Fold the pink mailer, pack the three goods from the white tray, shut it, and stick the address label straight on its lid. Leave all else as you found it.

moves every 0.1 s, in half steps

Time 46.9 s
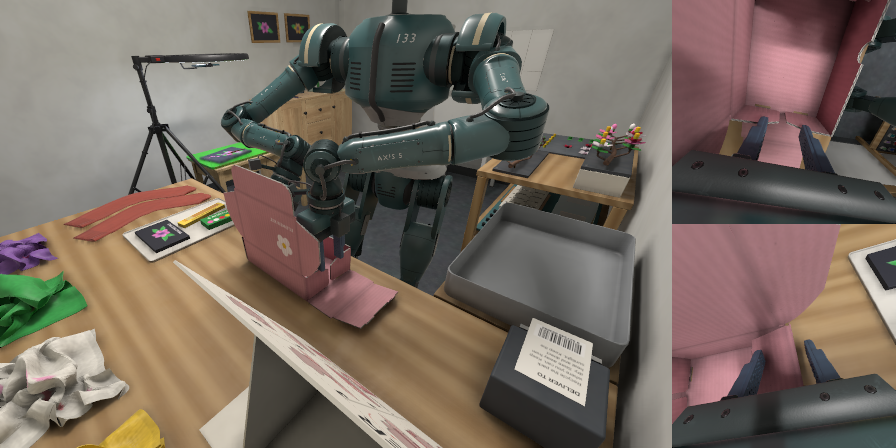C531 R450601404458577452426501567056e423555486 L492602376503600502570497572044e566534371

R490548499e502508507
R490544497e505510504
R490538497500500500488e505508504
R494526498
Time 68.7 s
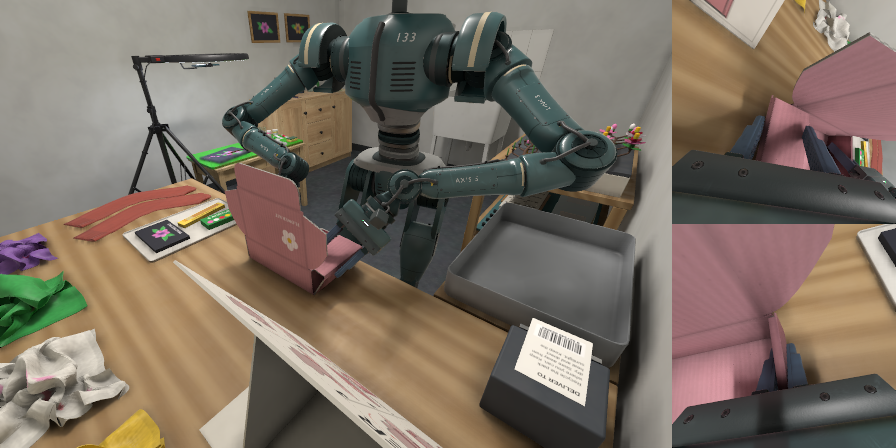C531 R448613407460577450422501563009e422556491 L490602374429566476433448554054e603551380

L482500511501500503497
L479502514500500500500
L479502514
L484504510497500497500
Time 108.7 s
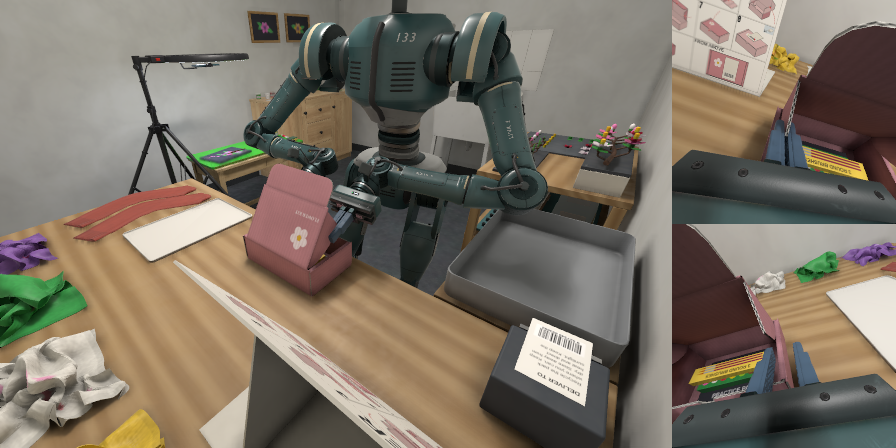C531 R454596422441539429424503565026e429567509 L492592384446537425418496557002e590571393

R435466521534460500500e419380564
R453456502540456498500e435380547
R472454489542454499500
R480452485542452499530
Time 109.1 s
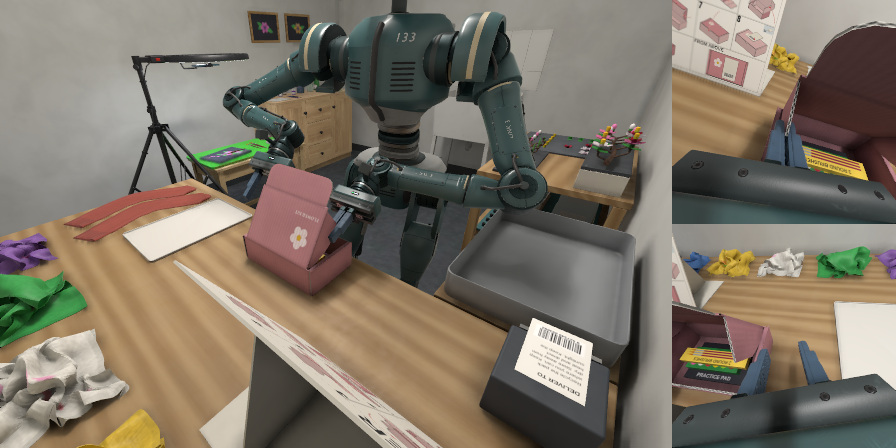C531 R444587423465559428407488535040e415542520 L491592384446537425418496557002e590571393

R485452487541454496500 L500504500
R492450487541454496500
R500446487541454496500
R516438488544452495500
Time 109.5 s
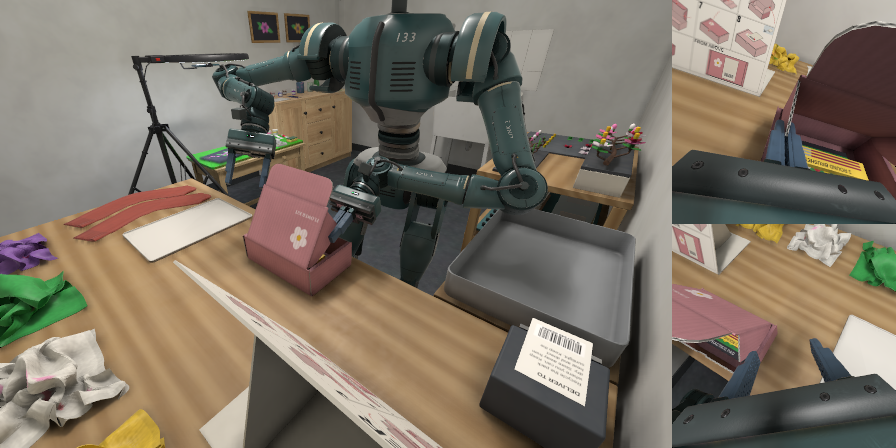C531 R442576420490580441401485497070e410528518 L491592384446537425418496557002e590571393

R529432488547448496505e489478421
R539426483551442497500
R547420477556438497500
R562434457554440496500
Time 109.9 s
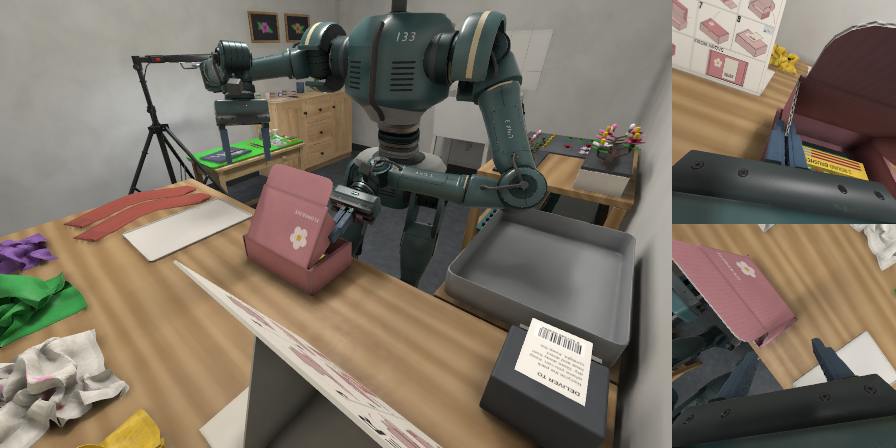C531 R449559417510596475412497452075e409521495 L491592384446537425418496557002e590571393

R579466430545448496500
R584498413539456498500
R581518410534462500500e590486348
R557536432523474499500e571482401
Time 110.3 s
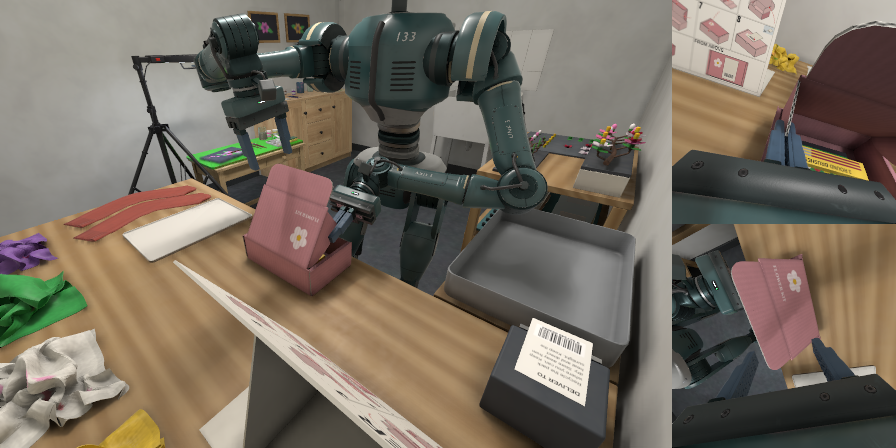C531 R467556400514598511435518426075e425517459 L491592384446537425418496557002e590571393

R527550462511488499500e537494455
R511554493
R516544516
R517540524497500501500
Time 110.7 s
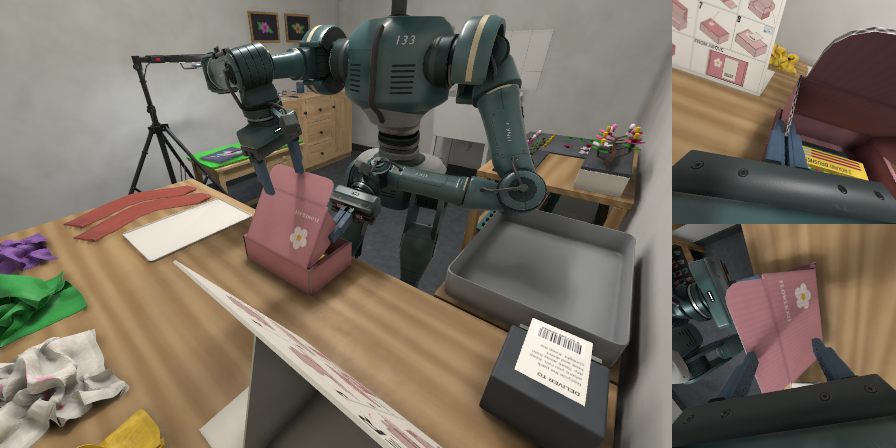C531 R472566397514598517439522424075e429518453 L491592384446537425418496557002e590572393

R516546522
R508552513497500501500
R499552502494500505491
R494546494491500510500
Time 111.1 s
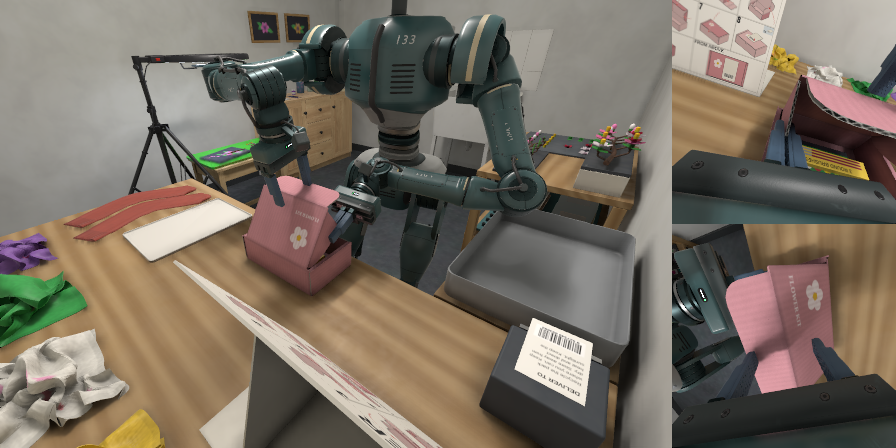C531 R475573400514598516440521423075e428523455 L491592384446536424418496557002e590572393

R489538488486502510481
R489528488481502513500
R491520489478502516478 L499502502504502501500
R493512489475500519500
